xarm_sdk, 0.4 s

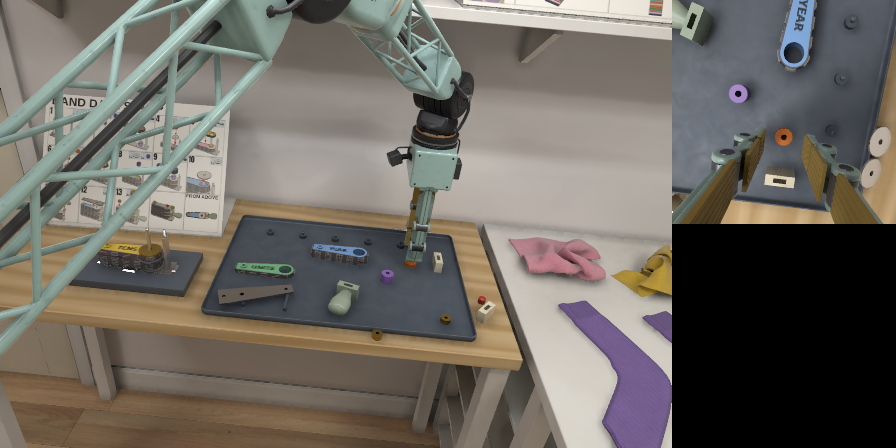R 814 -557 62, 0 0 -100, 100 -1 0, 51. Base. Camera -104 -395 644, 86 1 -52, 6 -100 8
arm.set_servo_cartesian([813.5, -557.0, 61.8, 179.8, 0.0, 89.7])
arm.set_gripper_position(245)
base.move(0.0, 0.0, 0.0)

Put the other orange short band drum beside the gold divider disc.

arm.set_servo_cartesian([813.0, -557.1, 59.9, 179.7, 0.3, 89.6])
